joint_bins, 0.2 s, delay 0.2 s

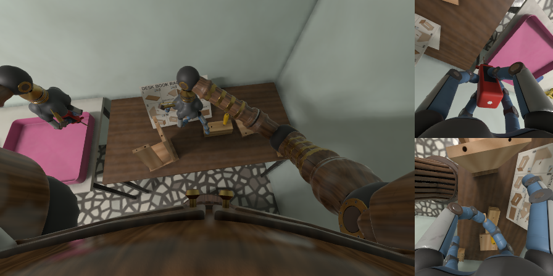R joints 16 39 -71 104 43 -106 97, 536 113 337, -2 11 -99, 89 -45 -7, 1, tips 0 -9 162, 115 0 177, -1 11 162, -114 0 177. L joints 99 84 -105 119 63 -74 22, 504 623 419, 19 17 -97, -98 8 -18, 31, tips 0 25 176, 15 -12 173, -21 -25 176, -34 13 179. Torso joints 617. Base. Camera 97 6 1079, 42 1 -91, 2 -100 0

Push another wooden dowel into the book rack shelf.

108 151 115 121 146 135 154 0 128 128 128 128 128 128 128 128 128 128 128 128 128 128 128 128 128 128 128 21 128 128 128 128 128 128 128 128 128 128 128 128 128 128 128 128
